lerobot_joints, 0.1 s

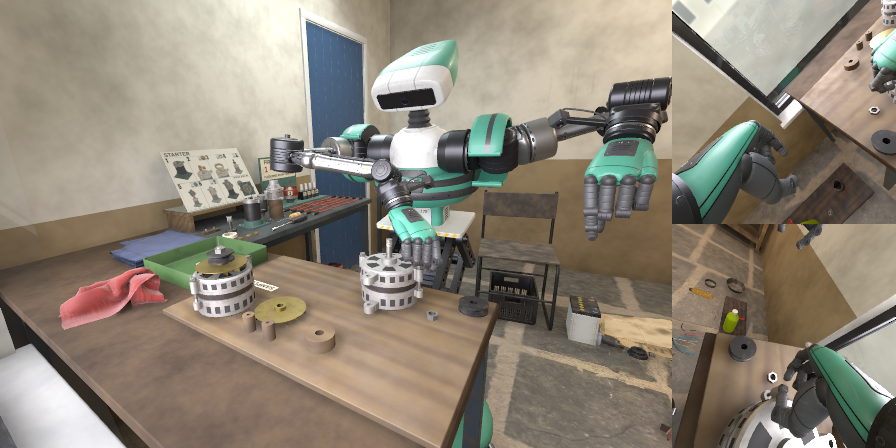R joints 102 17 -98 107 69 -52 40, 410 142 98, -1 -1 -100, 52 86 -1, 8, tips 18 30 107, 18 63 108, 7 43 74, -10 40 66, -22 39 59. L joints 63 117 -47 123 108 -54 0, 399 416 221, 0 1 -100, -98 21 0, 19, tips 15 -23 124, 15 -71 125, 6 -44 74, -10 -40 66, -21 -39 60. Torso joints 226. Base. Camera 1018 360 371, -79 -56 -25, -57 82 -5
{"right_j1.pos": 102.3, "right_j2.pos": 17.0, "right_j3.pos": -98.2, "right_j4.pos": 107.1, "right_j5.pos": 69.3, "right_j6.pos": -52.0, "right_j7.pos": 39.8, "right_grip.pos": 8, "right_thumb_x.pos": 17.6, "right_thumb_y.pos": 30.4, "right_thumb_z.pos": 106.8, "right_index_x.pos": 17.8, "right_index_y.pos": 62.9, "right_index_z.pos": 107.5, "right_middle_x.pos": 6.7, "right_middle_y.pos": 43.3, "right_middle_z.pos": 73.6, "right_ring_x.pos": -9.7, "right_ring_y.pos": 39.9, "right_ring_z.pos": 65.9, "right_little_x.pos": -21.7, "right_little_y.pos": 39.4, "right_little_z.pos": 59.0, "left_j1.pos": 62.7, "left_j2.pos": 116.5, "left_j3.pos": -46.7, "left_j4.pos": 122.6, "left_j5.pos": 107.9, "left_j6.pos": -53.5, "left_j7.pos": 0.1, "left_grip.pos": 20, "left_thumb_x.pos": 15.1, "left_thumb_y.pos": -23.2, "left_thumb_z.pos": 124.0, "left_index_x.pos": 15.2, "left_index_y.pos": -70.6, "left_index_z.pos": 125.4, "left_middle_x.pos": 5.9, "left_middle_y.pos": -43.6, "left_middle_z.pos": 74.0, "left_ring_x.pos": -9.9, "left_ring_y.pos": -39.6, "left_ring_z.pos": 66.0, "left_little_x.pos": -20.9, "left_little_y.pos": -38.7, "left_little_z.pos": 59.9, "t1.pos": 225.8, "forward.pos": 0.0, "left.pos": 0.0, "turn_left.pos": 0.0}

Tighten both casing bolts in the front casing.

{"right_j1.pos": 99.1, "right_j2.pos": 17.8, "right_j3.pos": -95.2, "right_j4.pos": 100.6, "right_j5.pos": 88.4, "right_j6.pos": -48.2, "right_j7.pos": 2.4, "right_grip.pos": 8, "right_thumb_x.pos": 17.6, "right_thumb_y.pos": 30.5, "right_thumb_z.pos": 106.8, "right_index_x.pos": 17.7, "right_index_y.pos": 62.8, "right_index_z.pos": 107.4, "right_middle_x.pos": 6.6, "right_middle_y.pos": 43.5, "right_middle_z.pos": 73.5, "right_ring_x.pos": -9.7, "right_ring_y.pos": 39.8, "right_ring_z.pos": 65.9, "right_little_x.pos": -21.5, "right_little_y.pos": 39.4, "right_little_z.pos": 59.1, "left_j1.pos": 62.6, "left_j2.pos": 116.5, "left_j3.pos": -46.7, "left_j4.pos": 122.6, "left_j5.pos": 107.9, "left_j6.pos": -53.5, "left_j7.pos": 0.1, "left_grip.pos": 20, "left_thumb_x.pos": 14.9, "left_thumb_y.pos": -22.8, "left_thumb_z.pos": 124.3, "left_index_x.pos": 15.0, "left_index_y.pos": -70.8, "left_index_z.pos": 125.3, "left_middle_x.pos": 5.8, "left_middle_y.pos": -43.5, "left_middle_z.pos": 73.9, "left_ring_x.pos": -10.0, "left_ring_y.pos": -40.0, "left_ring_z.pos": 65.4, "left_little_x.pos": -20.6, "left_little_y.pos": -38.6, "left_little_z.pos": 59.8, "t1.pos": 225.9, "forward.pos": 0.0, "left.pos": 0.0, "turn_left.pos": 0.0}
